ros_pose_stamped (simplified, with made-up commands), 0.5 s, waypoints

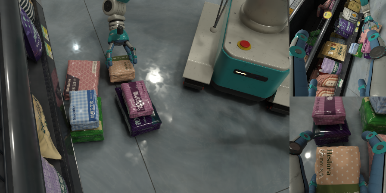R 271 -455 87, 70 40 -59, -1 -82 -57, 115, tips 0 -63 123, 63 0 123, 0 65 122, -65 0 123. L 421 72 416, -5 -100 -7, -96 6 -28, 126, tips 0 73 123, 73 0 123, 0 -73 123, -73 0 123. Camera 937 -217 835, -59 -12 -80, -29 95 8
right_pose: {position: {x: 0.2706, y: -0.4550, z: 0.0873}, orientation: {x: -0.884, y: 0.120, z: -0.361, w: 0.273}}
right_gripper: {position: 0.1149}
right_thumb: {thumb_x: 0.0000, thumb_y: -0.0631, thumb_z: 0.1231}
right_index: {index_x: 0.0626, index_y: 0.0000, index_z: 0.1231}
right_middle: {middle_x: 0.0000, middle_y: 0.0651, middle_z: 0.1224}
right_ring: {ring_x: -0.0650, ring_y: 0.0000, ring_z: 0.1228}
left_pose: {position: {x: 0.4213, y: 0.0721, z: 0.4164}, orientation: {x: 0.423, y: -0.596, z: 0.537, w: 0.421}}
left_gripper: {position: 0.1261}
left_thumb: {thumb_x: 0.0000, thumb_y: 0.0727, thumb_z: 0.1231}
left_index: {index_x: 0.0728, index_y: 0.0000, index_z: 0.1231}
left_middle: {middle_x: 0.0000, middle_y: -0.0728, middle_z: 0.1231}
left_ring: {ring_x: -0.0728, ring_y: 0.0000, ring_z: 0.1231}

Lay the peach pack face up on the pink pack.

right_pose: {position: {x: 0.2892, y: -0.4787, z: 0.1416}, orientation: {x: -0.876, y: 0.161, z: -0.373, w: 0.259}}
right_gripper: {position: 0.1101}
right_thumb: {thumb_x: 0.0000, thumb_y: -0.0633, thumb_z: 0.1227}
right_index: {index_x: 0.0630, index_y: 0.0000, index_z: 0.1230}
right_middle: {middle_x: 0.0000, middle_y: 0.0607, middle_z: 0.1237}
right_ring: {ring_x: -0.0604, ring_y: 0.0000, ring_z: 0.1235}
left_pose: {position: {x: 0.4212, y: 0.0721, z: 0.4165}, orientation: {x: 0.423, y: -0.596, z: 0.537, w: 0.420}}
